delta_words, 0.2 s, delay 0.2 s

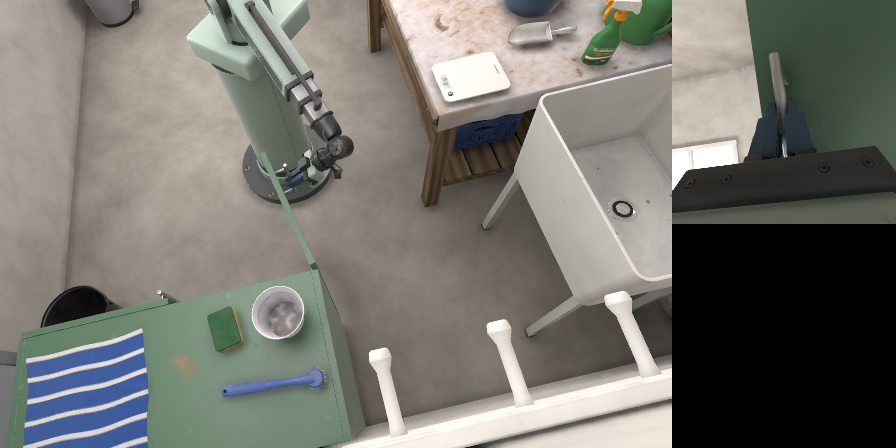R -267 1142 687, -81 56 -17, 21 0 -98, 12. Camera 1346, -9 90 42, 99 10 0

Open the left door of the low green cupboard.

R right 43 down 2 away 13 cw 6 open 32
